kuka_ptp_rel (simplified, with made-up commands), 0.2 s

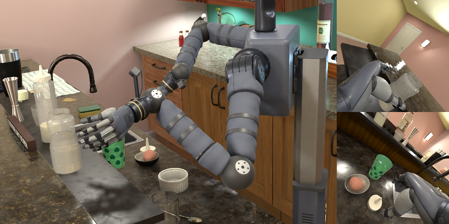R joints 97 21 -111 117 -146 56 -94, 488 59 1123, 17 12 -98, 81 55 21, 81, tips 15 -1 125, 21 95 126, 4 95 126, -12 95 121, -28 96 107. L joints -13 48 38 130 -11 -85 134, 406 629 1316, 87 46 -19, 47 -88 0, 96, tips 15 11 123, 21 -105 124, 4 -105 125, -12 -106 121, -28 -103 103. Torso joints 865. Camera -249 1599 1748, 37 -87 -33, -93 -37 -7

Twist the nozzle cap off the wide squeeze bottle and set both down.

R: PTP_REL {A1 -0.25, A2 1.91, A3 0.85, A4 3.73, A5 -5.61, A6 2.25, A7 2.82}
L: PTP_REL {A1 -1.77, A2 -1.17, A3 5.40, A4 5.82, A5 2.93, A6 -3.68, A7 -3.64}
L: SET_little({little_x -1.0, little_y -0.4, little_z 0.0})
SET_torso({t1 1.1})
